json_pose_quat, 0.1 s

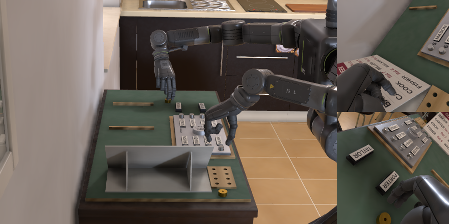R 527 -354 46, 0 0 -100, -23 97 0, 47, tips 15 16 124, 24 78 125, 7 78 125, -10 40 66, -21 39 60. L 403 300 145, 0 0 -100, -91 42 0, 25, tips 15 -19 124, 15 -74 125, 6 -43 74, -10 -40 66, -22 -39 60. Base. Camera 607 1761 804, -4 -93 -37, -100 3 3
{"right": {"position": [0.527, -0.354, 0.046], "rotation": [0.002, 0.115, -0.993, -0.002], "gripper": 0.047, "thumb": [0.015, 0.016, 0.124], "index": [0.024, 0.078, 0.125], "middle": [0.007, 0.078, 0.125], "ring": [-0.010, 0.040, 0.066], "little": [-0.021, 0.039, 0.060]}, "left": {"position": [0.403, 0.300, 0.145], "rotation": [0.001, -0.540, 0.842, -0.001], "gripper": 0.025, "thumb": [0.015, -0.019, 0.124], "index": [0.015, -0.074, 0.125], "middle": [0.006, -0.043, 0.074], "ring": [-0.010, -0.040, 0.066], "little": [-0.022, -0.039, 0.060]}, "base": [0.000, 0.000, 0.000]}

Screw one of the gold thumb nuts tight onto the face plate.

{"right": {"position": [0.526, -0.354, 0.040], "gripper": 0.044, "thumb": [0.015, 0.019, 0.125], "index": [0.024, 0.075, 0.125], "middle": [0.007, 0.076, 0.126]}, "left": {"index": [0.015, -0.075, 0.125], "ring": [-0.010, -0.041, 0.066], "little": [-0.021, -0.039, 0.060]}}
